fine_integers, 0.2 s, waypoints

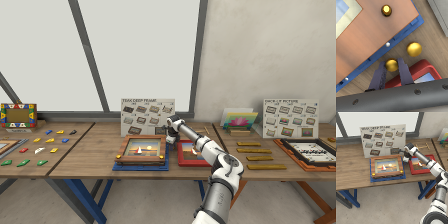R 836 -27 2, -1 0 -100, 89 -45 -1, 26. Base. Camera 260 1 628, 86 1 -51, 1 -100 0
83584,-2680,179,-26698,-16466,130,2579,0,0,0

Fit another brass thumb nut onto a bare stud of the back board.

83584,-2679,2279,-26554,-16699,130,2057,6,-20,1
